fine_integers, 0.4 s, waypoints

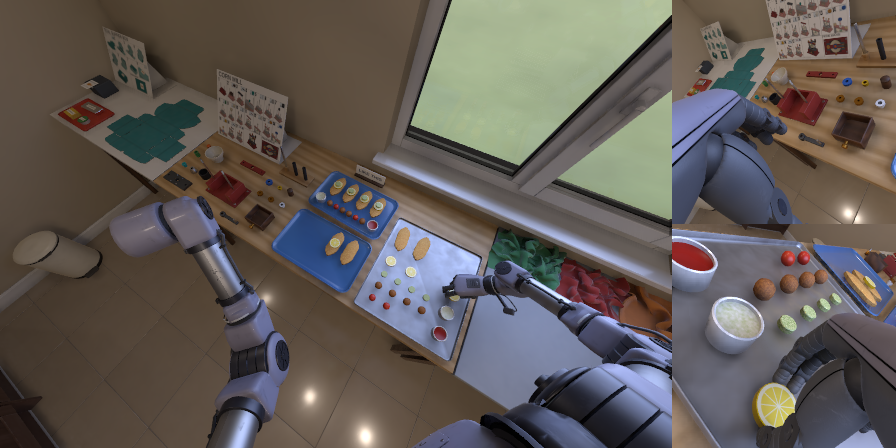R 185 -519 19, 0 0 -100, 56 83 0, 39, tips 15 18 124, 23 71 125, 5 72 126, -11 41 62, -27 38 56. L 608 166 390, 0 0 -100, -100 0 0, 96, tips 15 12 123, 26 -105 124, 5 -106 125, -16 -106 122, -40 -102 103. Base. Camera 219 -28 913, 44 -20 -88, -42 -91 0
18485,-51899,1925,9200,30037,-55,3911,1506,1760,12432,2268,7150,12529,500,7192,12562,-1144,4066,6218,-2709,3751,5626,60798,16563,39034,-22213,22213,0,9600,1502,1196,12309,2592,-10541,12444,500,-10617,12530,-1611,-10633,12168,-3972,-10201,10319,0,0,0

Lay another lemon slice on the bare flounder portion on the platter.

20927,-49835,6023,9204,30036,-58,2400,1487,2188,12361,2262,7000,12468,500,6889,12448,-1138,4111,6065,-2709,3854,5551,60796,16554,39033,-22213,22214,-1,9600,1500,1195,12309,2592,-10541,12444,500,-10617,12531,-1611,-10633,12168,-3972,-10201,10319,1,-2,0
